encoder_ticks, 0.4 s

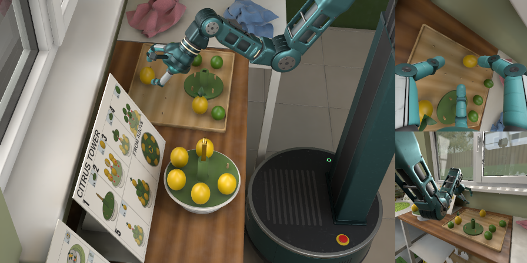R joints -9 22 105 13 -89 98, 605 45 161, 54 -36 -76, -22 -93 29, 64, tips 0 -40 153, 35 20 152, -35 20 153. Torso joints 658. Base. Camera 504 1354 1320, -1 -68 -74, -100 -2 4
1944,2295,3242,2200,1040,3163,64,0,-40,153,35,20,152,-35,20,153,658,0,0,2048

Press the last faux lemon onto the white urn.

2088,2309,3102,2289,1117,2932,64,0,-40,153,35,20,152,-35,20,153,658,0,0,2048
